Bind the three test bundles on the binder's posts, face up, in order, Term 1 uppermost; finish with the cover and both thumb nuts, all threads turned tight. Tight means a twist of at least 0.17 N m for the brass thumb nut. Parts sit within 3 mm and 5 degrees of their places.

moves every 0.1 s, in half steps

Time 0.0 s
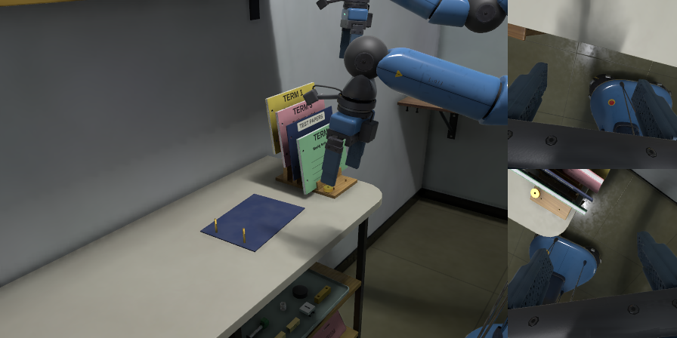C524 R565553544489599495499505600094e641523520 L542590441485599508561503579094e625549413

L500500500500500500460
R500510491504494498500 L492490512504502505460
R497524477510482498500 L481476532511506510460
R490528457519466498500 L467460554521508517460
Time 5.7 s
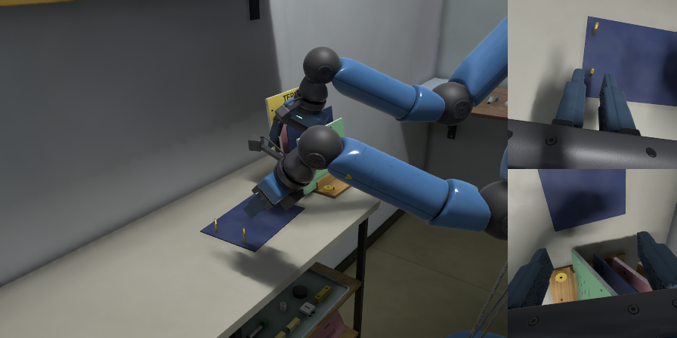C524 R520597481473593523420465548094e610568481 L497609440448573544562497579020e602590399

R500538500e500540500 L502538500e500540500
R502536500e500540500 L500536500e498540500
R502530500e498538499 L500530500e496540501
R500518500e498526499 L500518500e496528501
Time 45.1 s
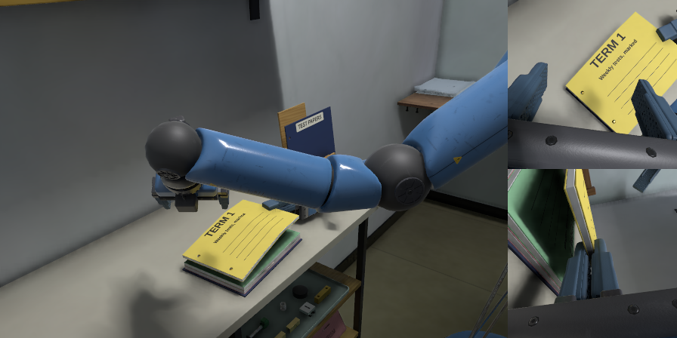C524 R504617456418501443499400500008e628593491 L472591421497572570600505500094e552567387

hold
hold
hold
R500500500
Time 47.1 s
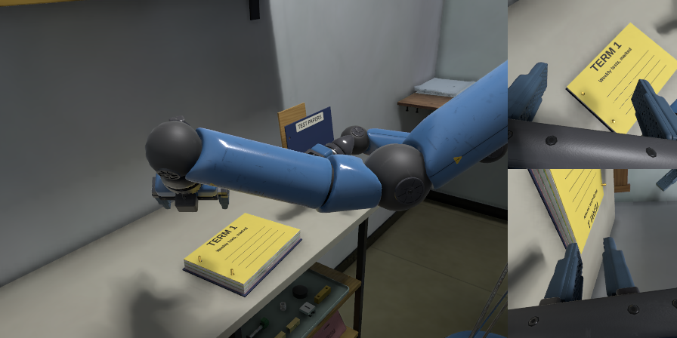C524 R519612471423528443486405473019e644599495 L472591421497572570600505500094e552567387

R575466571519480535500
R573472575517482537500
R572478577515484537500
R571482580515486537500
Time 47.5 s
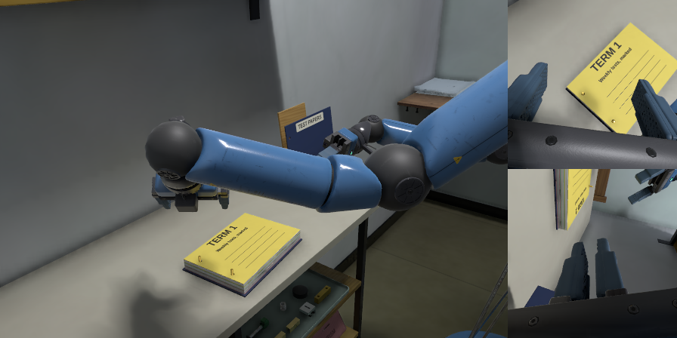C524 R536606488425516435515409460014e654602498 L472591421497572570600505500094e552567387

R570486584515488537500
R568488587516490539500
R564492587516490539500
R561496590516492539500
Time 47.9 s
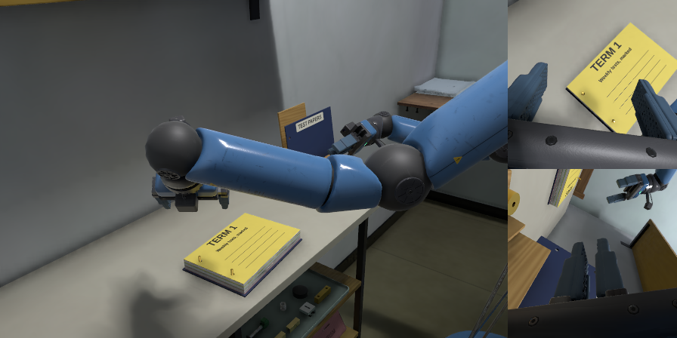C524 R551603506428503431543423452014e658602501 L472591421497572570600505500094e552567387

R557496593516494541500
R556500596516496541500
R550504597519498543500
R543504601519500545500
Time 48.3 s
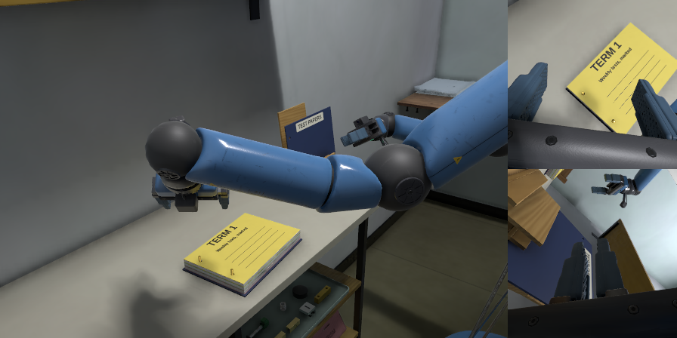C524 R563604527431491428564446446014e656601509 L472591421497572570600505500094e552567387

R524506599521502546500
R497506591526506547500
R475504568524506540500
R465500533516506523500
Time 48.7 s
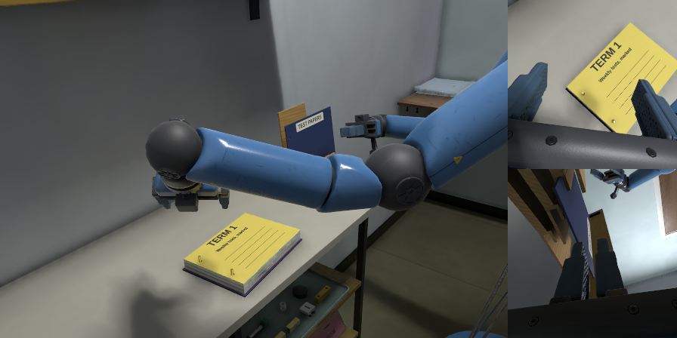C524 R564605546434481427575480437014e647593526 L472591421497572570600505500094e552567387

R471498509509504510500
R485498499
hold
hold
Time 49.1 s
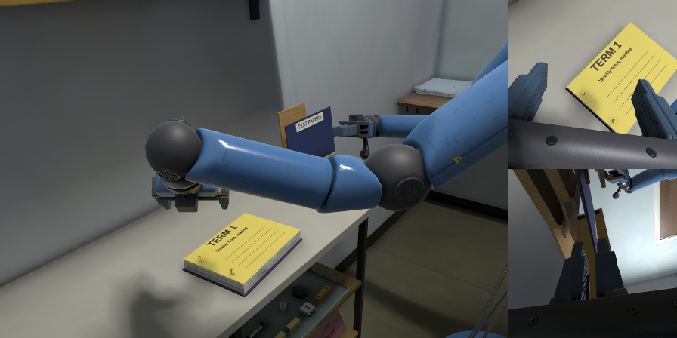C524 R560605547434481427575486435014e644591528 L472591421497572570600505500094e552567387

hold
hold
R491496490
R484492475
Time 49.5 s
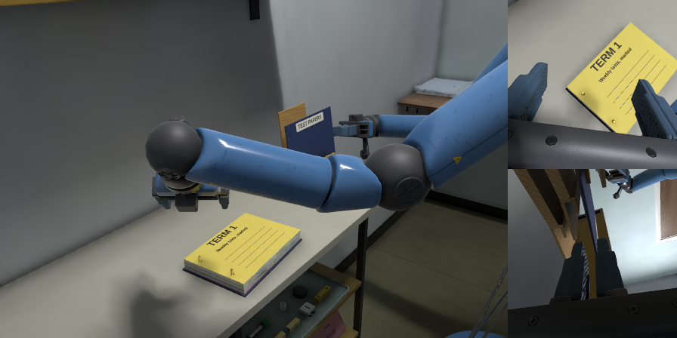C524 R559605546434481428575486435014e644592528 L472591421497572570600505500094e552567387

R478492470
R477492471
R477492475
R483494479
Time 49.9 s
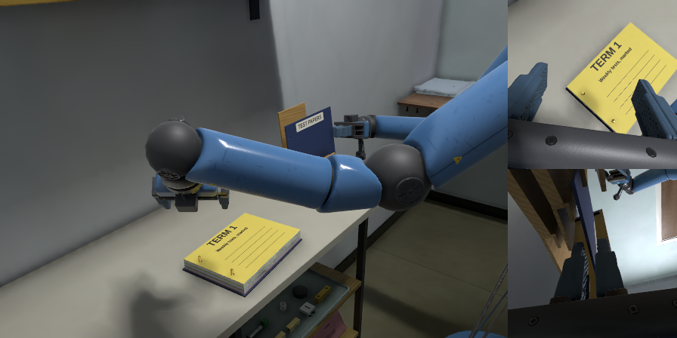C524 R554603540434481428575486435014e643593524 L472591421497572570600505500094e552567387

R491496488
R497498497
hold
R500500500500502500487
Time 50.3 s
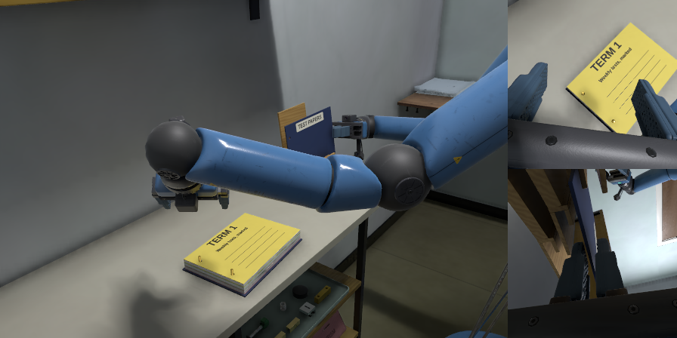C524 R553603538434481428575486435014e643593523 L472591421497572570600505500094e552567387

hold
R502500500
hold
hold
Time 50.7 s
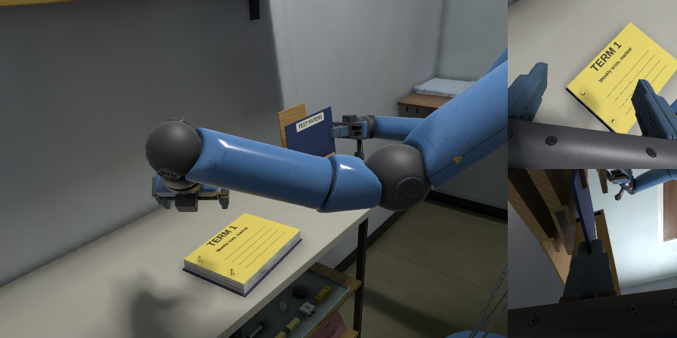C524 R553603538433481428574486435002e643594523 L472591421497572570600505500094e552567387

hold
R495484497
R488466493
R473450480
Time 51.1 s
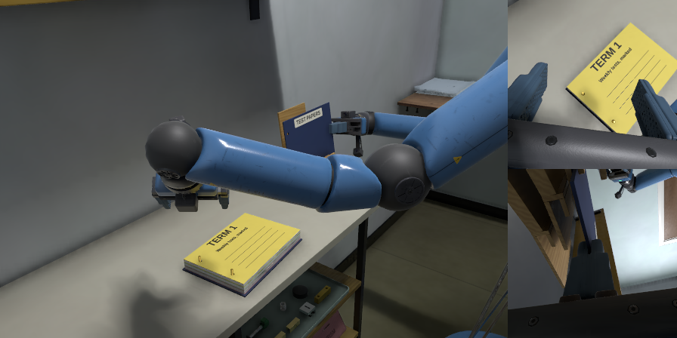C524 R551598537433481428574486435002e643594522 L472591421497572570600505500094e552567387

R459442465
R453438458
R452438456500500498500
R454444445493500489500
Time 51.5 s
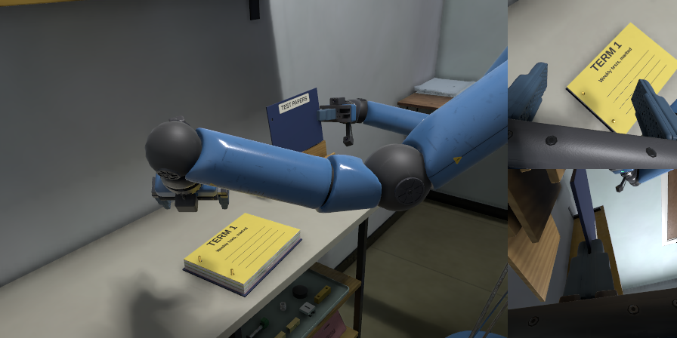C524 R540585528433482428574484435002e641594519 L472591421497572570600505500094e552567387

R457454432489502480500
R461480415482504467500
R465506404476502459500
R464526402473500457500
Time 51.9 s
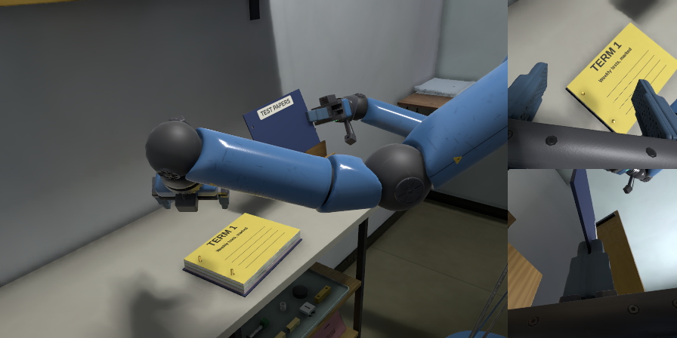C524 R531582508428490431565456438002e642597510 L472591421497572570600505500094e552567387

R463536406473500457500
R464544408471498458500
R462548408471498458500
R462552410471500456500
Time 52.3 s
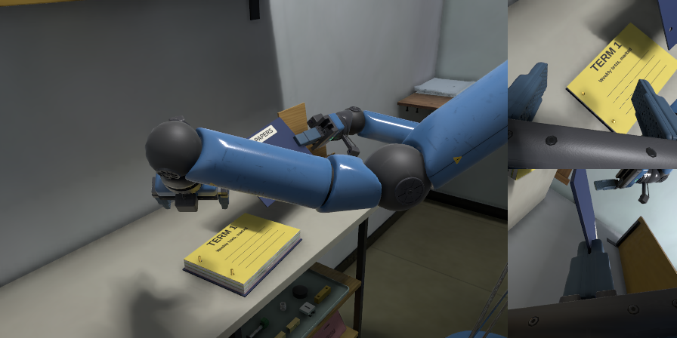C524 R523592488427499432546425452002e641598503 L472591421497572570600505500094e552567387

R461554413471500456500
R459556415469500456500
R458558420466500455500
R458560426465502455500
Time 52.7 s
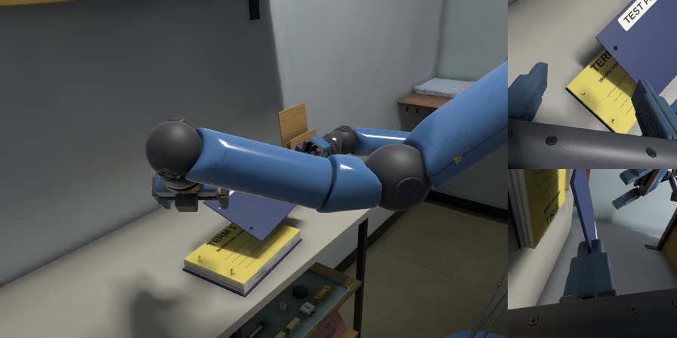C524 R513604469428507431516405473002e636596498 L472591421497572570600505500094e552567387

R457558434467502457500
R468546452474502467500
R479530472480502478500
R491514488491502488500
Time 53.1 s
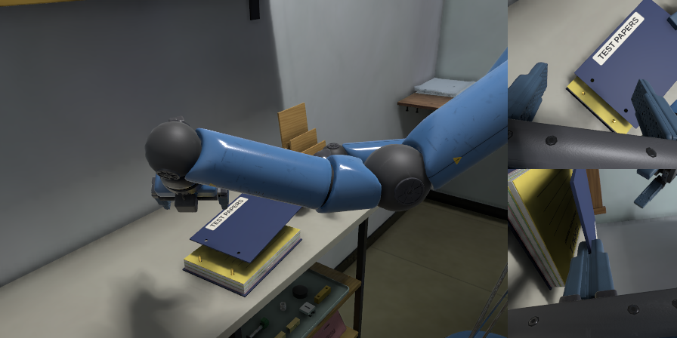C524 R507613460429510431494401491002e628593495 L472591421497572570600505500094e552567387

R497502497
hold
hold
R496504491
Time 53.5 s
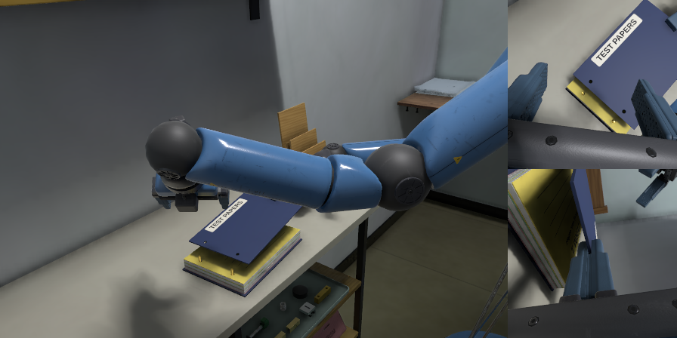C524 R507613460428511431494401491002e627592495 L472591421497572570600505500094e552567387

R490510482
R487512479498500500500
R489514480
R493512487
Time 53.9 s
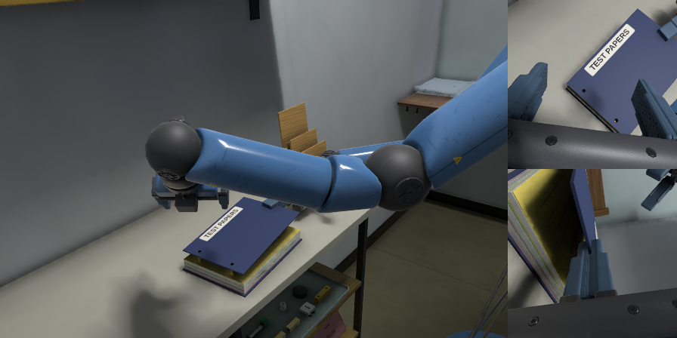C524 R504616455429510431494401492002e624590493 L472591421497572570600505500094e552567387

R499512496
R500512500
R500512500
hold
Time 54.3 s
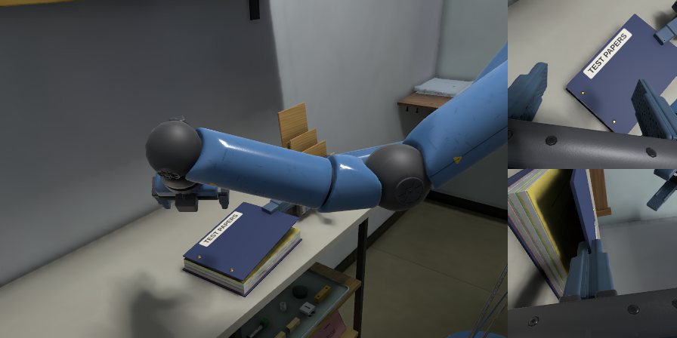C524 R504619455429510431494401491002e622590493 L472591421497572570600505500094e552567387

hold
hold
R502500500500500500519
hold
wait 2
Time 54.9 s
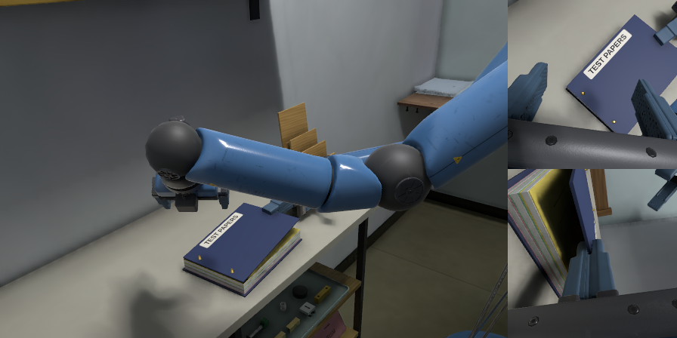C524 R504619455429511431494401491010e622590493 L472591421497572570600505500094e552567387

hold
hold
R500500500501498498500
R500500502506498492500
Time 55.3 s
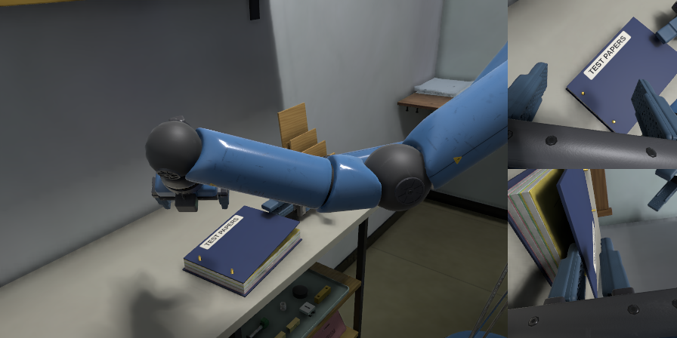C524 R504619455429511430493401491021e622589493 L472591421497572570600505500094e552567387

R500502502511500487500
R502504501513502485500
R500502502513500485500
R500502502513500485500
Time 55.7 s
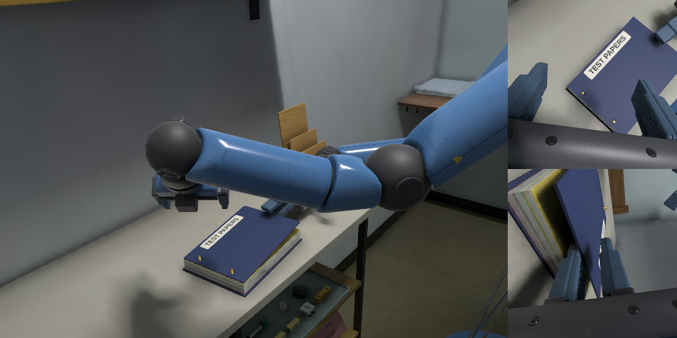C524 R504620455431525432482403482021e623590493 L472591421497572570600505500094e552567387

R507500513510500489500
R522498530505500495500
R531480544501502496500
R536452547499502494500
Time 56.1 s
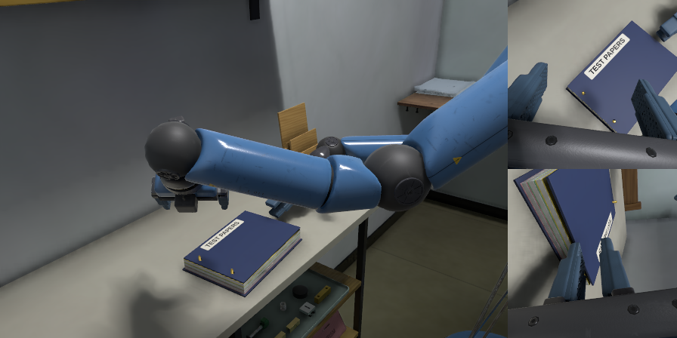C524 R508618461432533434476405478021e627592495 L472591421497572570600505500094e552567387

R531432554492504492540
R521422561487506487540
R514418569483508481540
R513418573480510476540
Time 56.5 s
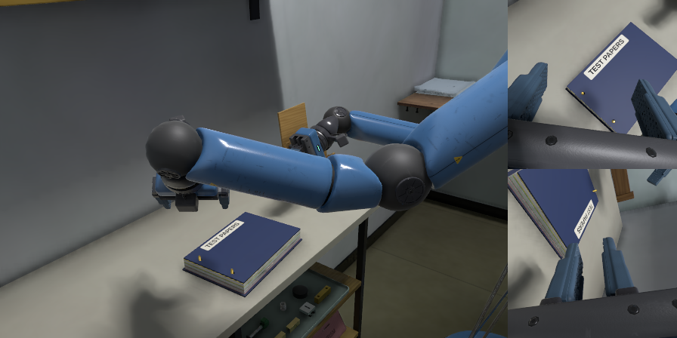C524 R513602474432534434466407487032e631594499 L472591421497572570600505500094e552567387

R515424579477512473532
R514430583476514469500
R515436589475516465500
R518444592474516461500
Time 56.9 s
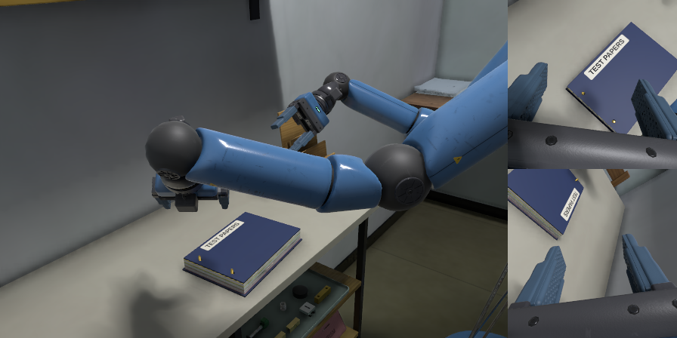C524 R517587493434538435444417508064e627591507 L472591421497572570600505500094e552567387

R518452594473518455500
R517458599471522449500
R518466603470524445500
R521474604467528440500
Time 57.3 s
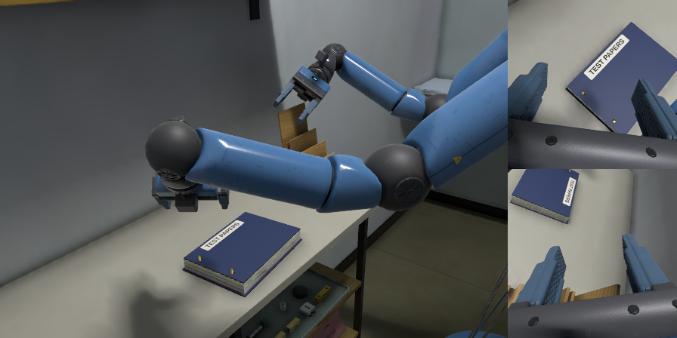C524 R521577515440548436422448534064e620583519 L472591421497572570600505500094e552567387

R520484600467530432500
R520492594466534428500
R517498570472532435500
R509502537482524451500
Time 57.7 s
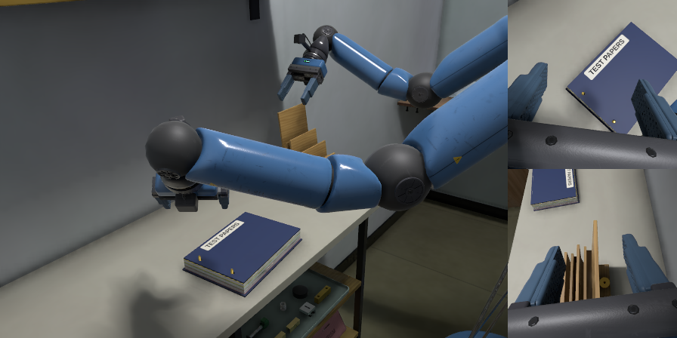C524 R525575535453560436420502560064e614571531 L472591421497572570600505500094e552567387

R503502512491514471500
R502500501497506488500
hold
hold
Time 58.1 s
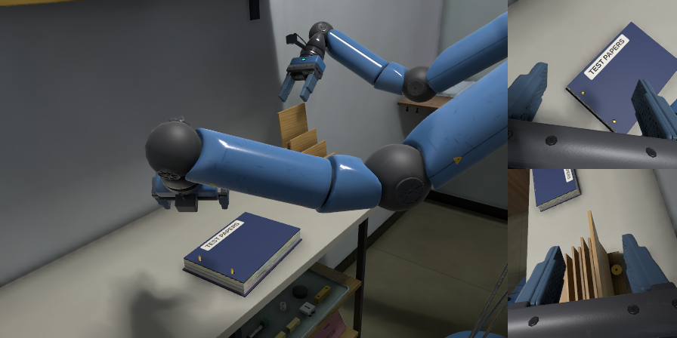C524 R526576536457564436426515565064e612569532 L472591421497572570600505500094e552567387

hold
R497504497497500505492
R497506495494500508500
R497508495490502509500
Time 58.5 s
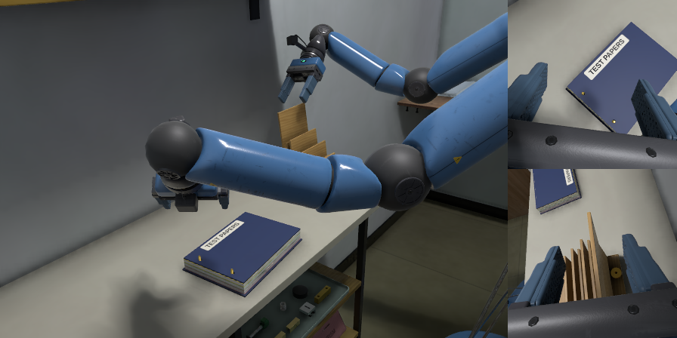C524 R525576536455561435425514565064e613570532 L472591421497572570600505500094e552567387

R496510493486504512500
R496512491484504512500
R496510493487502513500
R497508495488502511500
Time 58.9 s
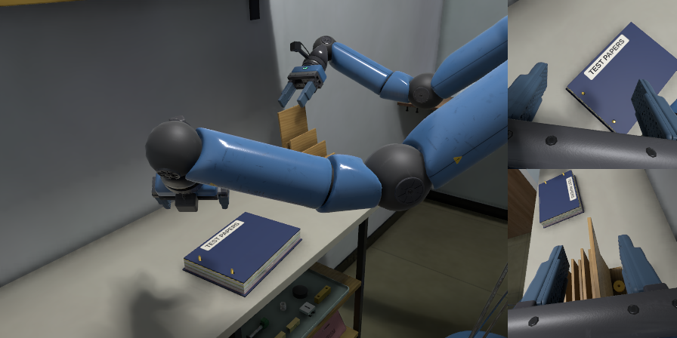C524 R524579534449549430425514565056e616574531 L472591421497572570600505500094e552567387

R499506496491502506500
hold
R500500500
R500498500500500502500
